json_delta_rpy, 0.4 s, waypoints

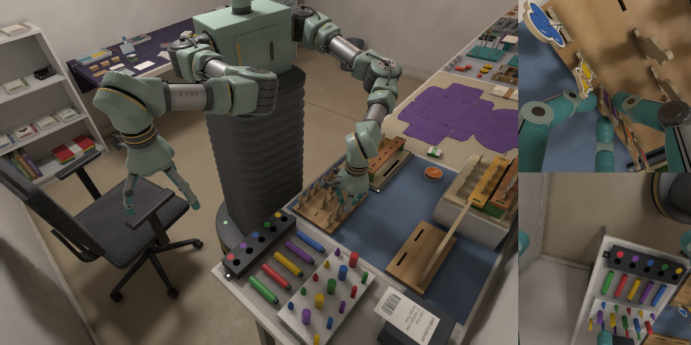R 429 -456 307, 0 0 -100, 0 100 0, 142, tips 0 -82 147, 71 41 147, -71 41 147. L 540 18 49, -5 -1 -100, -97 -22 5, 18, tips 0 17 147, 15 -9 146, -15 -9 146. Base. Camera 947 -486 781, -65 34 -68, 53 84 -9

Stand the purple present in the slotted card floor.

{"right": {"position": {"x": 0.1, "y": -0.2, "z": -0.1}, "rotation": {"roll": -0.1, "pitch": -0.1, "yaw": 0.0}, "index": {"index_x": -0.1, "index_y": 0.0, "index_z": 0.0}}, "left": {"position": {"x": -1.2, "y": 1.8, "z": 0.1}, "rotation": {"roll": -0.1, "pitch": -0.4, "yaw": -0.1}, "thumb": {"thumb_x": 0.0, "thumb_y": 0.0, "thumb_z": -0.5}, "index": {"index_x": -0.1, "index_y": 0.4, "index_z": -0.2}, "middle": {"middle_x": -0.3, "middle_y": -0.2, "middle_z": 0.1}}, "base": {"forward": 0.4, "left": -0.6, "turn_left": 0.0}}
